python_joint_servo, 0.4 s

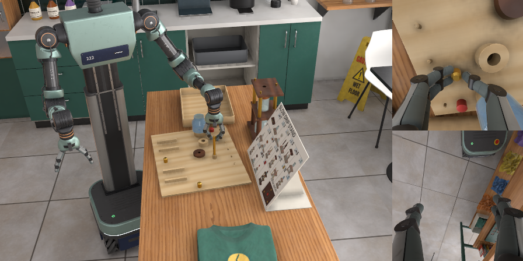R joints 10 8 104 8 -114 -88, 457 -274 116, 0 0 -100, 0 100 0, 126, tips 0 -75 146, 12 74 147, -12 74 147. L joints 4 29 87 29 -92 63, 438 417 32, -1 0 -100, -44 -90 0, 16, tips 0 17 146, 12 -16 147, -12 -16 147. Torso joints 809. Base. Camera 2020 -338 1230, -77 32 -55, 41 91 -4
right.servo_j([0.176, 0.137, 1.813, 0.148, -1.987, -1.535])
right.gripper.move(0.126)
right.move_thumb(0.000, -0.075, 0.146)
right.move_index(0.012, 0.074, 0.147)
right.move_middle(-0.012, 0.074, 0.147)
left.servo_j([0.076, 0.512, 1.526, 0.511, -1.610, 1.092])
left.gripper.move(0.016)
left.move_thumb(0.000, 0.017, 0.146)
left.move_index(0.012, -0.016, 0.147)
left.move_middle(-0.012, -0.016, 0.147)
torso.move(0.809)
base.move(0.000, 0.000, 0.000)

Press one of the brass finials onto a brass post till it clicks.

left.servo_j([0.075, 0.510, 1.524, 0.509, -1.606, 1.091])
left.gripper.move(0.000)
left.move_thumb(0.000, -0.001, 0.138)
left.move_index(0.012, 0.000, 0.141)
left.move_middle(-0.012, -0.002, 0.141)
